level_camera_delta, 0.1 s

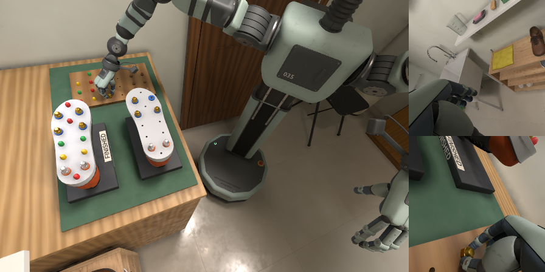R -298 698 599, 0 100 0, -61 0 -79, 5, tips 13 26 104, 13 51 105, 5 37 58, -8 34 51. L 349 357 76, 0 100 0, 38 0 92, 81, tips 13 10 103, 18 -89 104, 3 -89 105, -11 -90 102. Base. Camera 737, 13 84 52, 99 -15 0

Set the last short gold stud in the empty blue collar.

R501496500500500500495t501507498i501493497m500500498r500500500 L500500500500500500500 B500500500
